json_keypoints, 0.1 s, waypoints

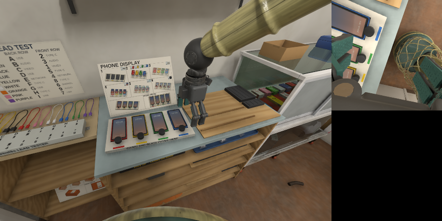R 532 -93 1034, 0 0 -100, -95 -33 0, 112. Base. Camera 135 0 1390, 76 0 -65, 1 -100 0
{"arm": {"points": [532.1, -92.8, 1153.6, 594.5, -71.1, 1033.7, 469.8, -114.2, 1033.6]}, "base": [0.0, 0.0, 0.000]}

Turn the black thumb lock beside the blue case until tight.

{"done": true}
